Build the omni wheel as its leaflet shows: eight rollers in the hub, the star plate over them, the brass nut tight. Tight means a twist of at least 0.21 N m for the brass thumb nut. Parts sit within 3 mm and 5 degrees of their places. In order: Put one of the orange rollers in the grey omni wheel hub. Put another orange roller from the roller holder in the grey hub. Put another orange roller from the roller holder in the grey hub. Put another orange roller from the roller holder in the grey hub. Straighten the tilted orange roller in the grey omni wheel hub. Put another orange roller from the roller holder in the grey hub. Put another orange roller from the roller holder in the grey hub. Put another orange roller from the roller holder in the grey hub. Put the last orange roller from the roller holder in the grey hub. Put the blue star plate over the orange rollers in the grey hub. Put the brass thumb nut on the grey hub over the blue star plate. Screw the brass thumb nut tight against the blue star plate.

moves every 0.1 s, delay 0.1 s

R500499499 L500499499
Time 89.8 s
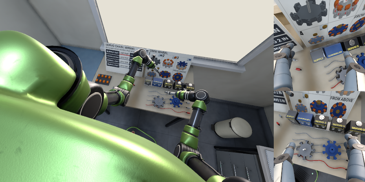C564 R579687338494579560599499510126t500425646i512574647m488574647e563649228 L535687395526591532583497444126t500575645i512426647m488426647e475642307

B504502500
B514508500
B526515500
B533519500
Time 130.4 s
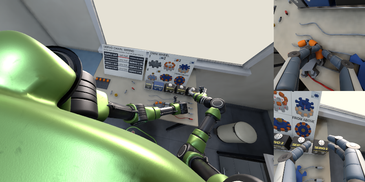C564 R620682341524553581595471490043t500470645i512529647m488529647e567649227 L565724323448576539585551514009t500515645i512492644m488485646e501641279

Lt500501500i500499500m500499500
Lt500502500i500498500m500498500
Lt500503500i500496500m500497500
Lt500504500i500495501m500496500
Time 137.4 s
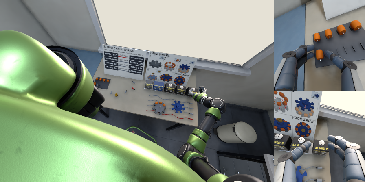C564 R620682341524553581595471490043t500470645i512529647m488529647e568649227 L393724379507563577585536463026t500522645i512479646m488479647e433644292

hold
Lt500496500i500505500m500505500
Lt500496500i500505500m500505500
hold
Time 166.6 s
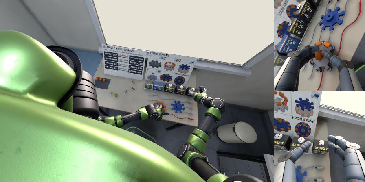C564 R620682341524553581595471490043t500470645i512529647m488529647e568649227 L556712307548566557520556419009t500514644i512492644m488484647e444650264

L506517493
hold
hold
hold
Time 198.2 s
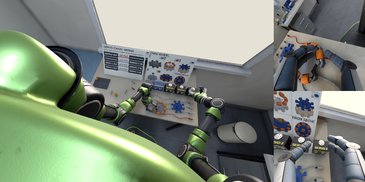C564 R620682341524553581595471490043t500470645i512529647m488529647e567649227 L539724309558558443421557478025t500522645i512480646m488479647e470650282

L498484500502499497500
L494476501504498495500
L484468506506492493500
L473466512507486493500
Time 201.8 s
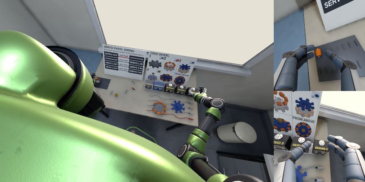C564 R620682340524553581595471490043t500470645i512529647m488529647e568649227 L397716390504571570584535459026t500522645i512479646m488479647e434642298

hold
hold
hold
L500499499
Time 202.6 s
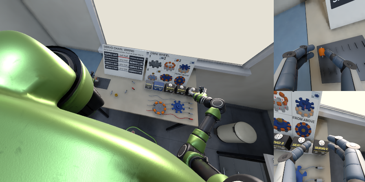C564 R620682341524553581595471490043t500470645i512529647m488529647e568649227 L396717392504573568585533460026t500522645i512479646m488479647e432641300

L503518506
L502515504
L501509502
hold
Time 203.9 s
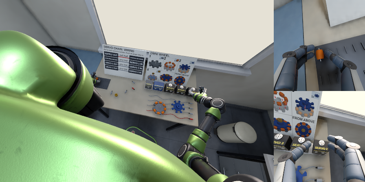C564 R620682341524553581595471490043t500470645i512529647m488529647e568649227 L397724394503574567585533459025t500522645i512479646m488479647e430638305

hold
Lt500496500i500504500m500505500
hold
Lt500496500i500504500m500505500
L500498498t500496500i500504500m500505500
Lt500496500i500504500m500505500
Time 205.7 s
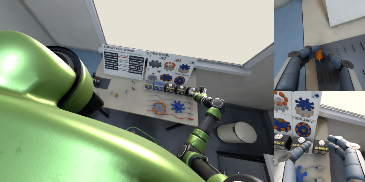C564 R620682340524553581595471490043t500470645i512529647m488529647e568649227 L397723394503574567585533459009t500514644i512492644m488484647e430639304

L510468496499500498500
L523462492499500497500
L542463487498500496500
L560472482498501495500
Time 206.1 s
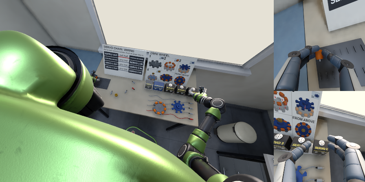C564 R620682340524553581595471490043t500470645i512529647m488529647e568649227 L401714393504574567586531459009t500514644i512492644m488484647e437643297

L572483478497501494500
L577492476497501493500
L579498475497501492500
L579499474497501492500
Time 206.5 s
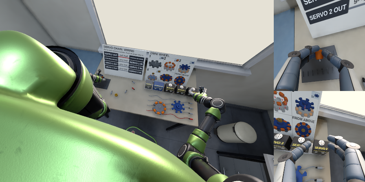C564 R620682341524553581595471490043t500470645i512529647m488529647e568649227 L419709387509576564587525458009t500514644i512492644m488484647e447648289

L578500473497501493500
L578499473497501493500
L577499472498501493500
L577499471498501493500
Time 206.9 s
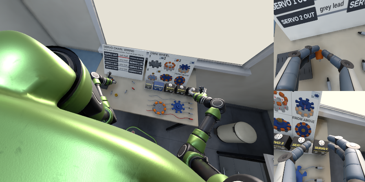C564 R620682341524553581595471490043t500470645i512529647m488529647e568649227 L445709380515578561589517457009t500514644i512492644m488484647e457651276

L576500469497501492500
L576500468497501492500
L575500467497501492500
L575500466497501492500
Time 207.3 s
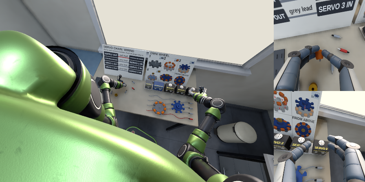C564 R620682341524553581595471490043t500470645i512529647m488529647e568649227 L469709371521578558589509456009t500514644i512492644m488484647e461651263

L574500465497501493500
L573499463497501492500
L572499461497501492500
L570500457497501492500
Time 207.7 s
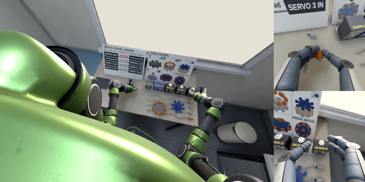C564 R620682341524553581595471490043t500470645i512529647m488529647e568649227 L493709360527579556589501455009t500514644i512492644m488484647e459650252

L567500454497501492500
L564500449497501492500
L561500445497501492500m500512496
L558501442497501492500
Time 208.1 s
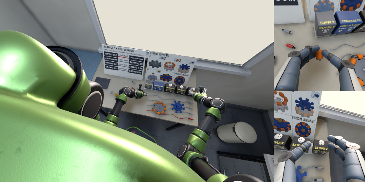C564 R620682341524553581595471490043t500470645i512529647m488529647e568649227 L516709346533578552589492455009t500514644i512492644m488484647e451648246

L556504440497501492500
L548511446497502493500
L536522457
L523527472499501496500
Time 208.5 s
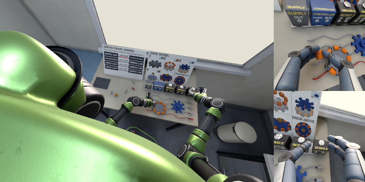C564 R620682341524553581595471490043t500470645i512529647m488529647e568649228 L534710328539577550588484455009t500514644i512492644m488484647e440646247

L512524485
L505516493
hold
L500503499
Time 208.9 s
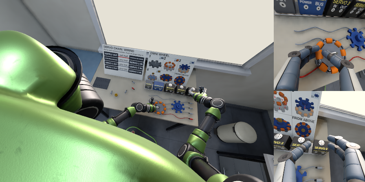C564 R620682341524553581595471490043t500470645i512529647m488529647e568649227 L540718321542576549587481455009t500514644i512492644m488484647e438647252

hold
hold
hold
hold
hold
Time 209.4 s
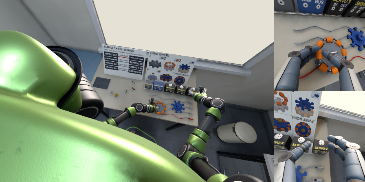C564 R620682341524553581595471490043t500470645i512529647m488529647e568649228 L540719321542576549587481455009t500514644i512492644m488484647e438647252

L498503499498501500500
L498505499496502500500t500495499m500513495
L498506500
L499505500
L499505501500500500500t500493498i500501500
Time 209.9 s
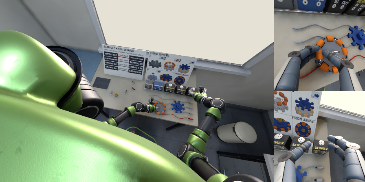C564 R620682341524553581595471490043t500470645i512529647m488529647e568649228 L540720321543578546586479454009t500515645i512492644m488485647e440647252

L500505501502500500500
L500505500505500499500
L499505498508500498500
L499506496509500497500
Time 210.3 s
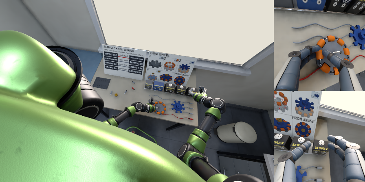C564 R620682341524553581595471490043t500470645i512529647m488529647e568649228 L540722321543577547586480453009t500515645i512493644m488485647e440648252

L498506496508500498500
L498504497506500498500
hold
hold
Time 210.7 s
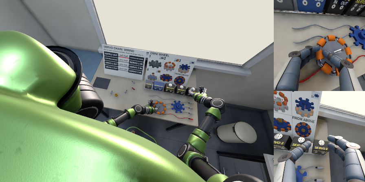C564 R620682341524553581595471490043t500470645i512529647m488529647e568649228 L540723320545572553586482452009t500515645i512493644m488485647e439647253

L500501499500500500500
hold
hold
hold
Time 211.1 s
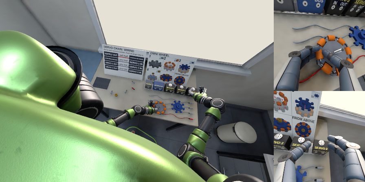C564 R620682341524553581595471490043t500470645i512529647m488529647e568649228 L540724320545571554586482452009t500515645i512493644m488485647e438647253

L500499499
hold
hold
hold
hold
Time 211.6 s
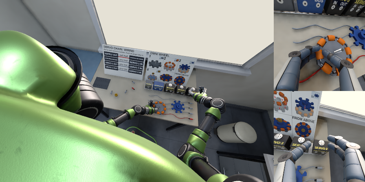C564 R620682341524553581595471490043t500470645i512529647m488529647e568649228 L540723320545571554586482452009t500515645i512493644m488485647e438647252

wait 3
R495506495 Lt500495498m500508497
R490514490500501501500 Lt500499499m500503499
R482525482500502502500 Lt500501500i500499500m500499500
R476534476499503503500 Lt500503500i500497500m500498500
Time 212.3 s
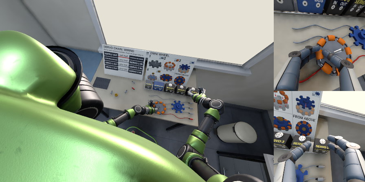C564 R618685338524554581596472490043t500470645i512529647m488529647e566650225 L539723320545571554586482452010t500516645i512493644m488484647e438647252

R470543470499503503500 L499497499t500504500i500496500m500497500
R467548467499504504500 L499493499t500505500i500494500m500496499
R466551466499504504500 L498486498501502500500t500504500i500491501m500496499
R465551466499504504500 L496480496503505501500i500491502
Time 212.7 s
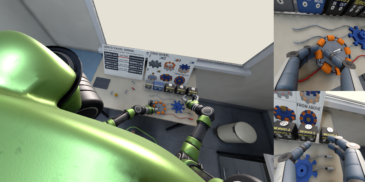C564 R609698330525555579596475487043t500470645i512529647m488529647e560651218 L539722320545571554586482451018t500520645i512488644m488481647e438647252

R467547468499504504500 L493477493506510501500i500493502m500499500
R470543471 L491479491508516502500i500495501
R477533477500503503500 L489484490511521502500
R483524483 L488489489512524503500t500501500
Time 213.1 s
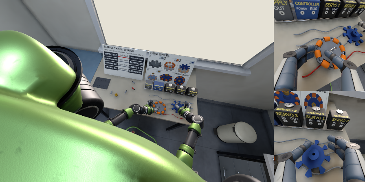C564 R599713321526557578596479483043t500470645i512529647m488529647e553651210 L538716318551568552579487441025t500521645i512480646m488479646e436646249

R491513490 L487494488513525503500
L487497488513525503500
R499502498 L487501488513526503500
L488502489513526503500
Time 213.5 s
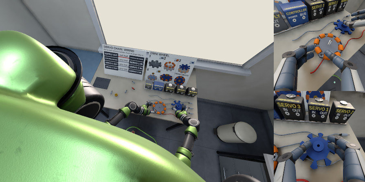C564 R596718317526557578596481482043t500470645i512529647m488529647e551651207 L534714315562563547560499420026t500522645i512479646m488479646e437645243

L488503489513526503500
L489502489513525503500
L489502490512524503500
L490502491511521503500
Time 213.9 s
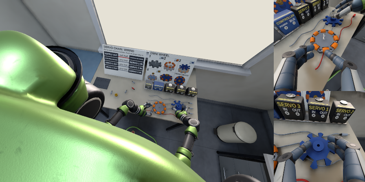C564 R596718317526557578596481482043t500470645i512529647m488529647e551651207 L531714311572559536535514407026t500522645i512479646m488479646e442645240

L492502493508517502500
L494501495506512502500
L497500497503507501500
hold
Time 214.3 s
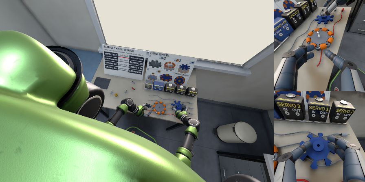C564 R596718317526557578596481482043t500470645i512529647m488529647e551651207 L528715309577558528517523404026t500522645i512479646m488479646e444645240

hold
hold
R500508502
R501515505
R501518505499500500500
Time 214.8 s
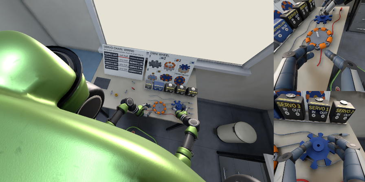C564 R596719318526557578596481482043t500470645i512529647m488529647e551651208 L528715308577558527516524404026t500522645i512479646m488479646e445645241

R501514504
hold
R500503500
hold
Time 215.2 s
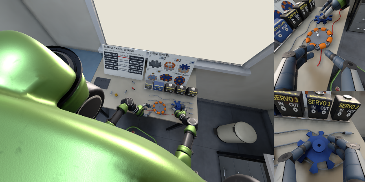C564 R597723319526558577596480482043t500470645i512529647m488529647e553651210 L528715308577558527516524404026t500522645i512479646m488479646e445645240

hold
hold
Rt500503501i500495500m500495500
Rt500511501i500487500m500487500
Rt500511500
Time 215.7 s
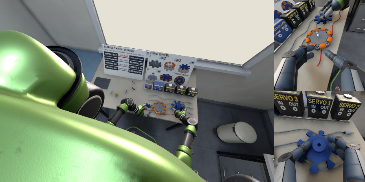C564 R597724319526558577596480482042t500470645i512529647m488529647e553651210 L528715308577558527516524404026t500522645i512479646m488479646e445645241

Rt500502499i500497499m500497499
Rt500505497i500497498m500495497
Rt500510496i500495497m500490496
Rt500515495i500491497m500488496
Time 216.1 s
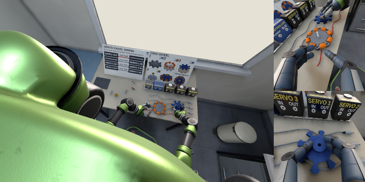C564 R597724319526558577596480482028t500476645i512519646m488522647e553651210 L528715308577558527516524404026t500522645i512479646m488479646e445645241

Rt500513496
Rt500512496i500494498m500485495
Rm500483495
hold
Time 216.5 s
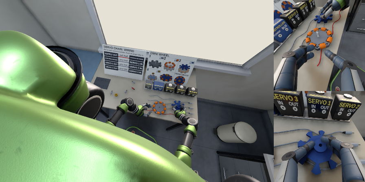C564 R597724319526558577596480482020t500480644i512510643m488524647e553651210 L528715308577558527516524404026t500522645i512479646m488479646e445645241

Ri500499500
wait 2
R499499499
R498495499
R497488499
R493476499501498500500
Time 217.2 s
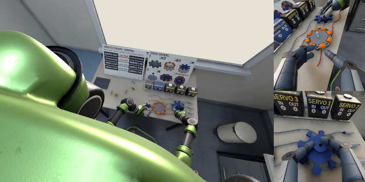C564 R596723319526558577596480482019t500480644i512509643m488524647e553651210 L528715308577558527516524404026t500522645i512479646m488479646e445645241

R487464499501496500500
R473459498501489500500
R458461497500482500500
R446472496500476500500
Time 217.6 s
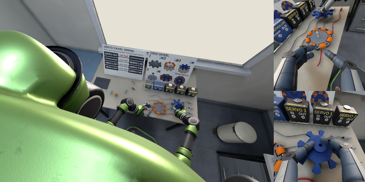C564 R591713319521558579597481488019t500480644i512509643m488524647e550651206 L528715308577558527516524404026t500522645i512479646m488479646e445645241

R440485495500473500500
R435495495500471500500t500510497m500482494
R433500495500472500500
R438502496500478500500
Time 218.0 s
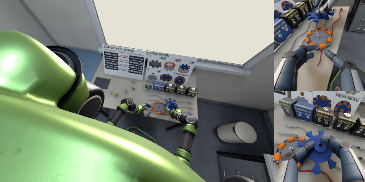C564 R572708318498558581597480516019t500480644i512509643m488524647e549651202 L528715309577558527516524404026t500522645i512479646m488479646e445645241

R446504496500484501500
R460504497
R474503497501495501500
R486501498
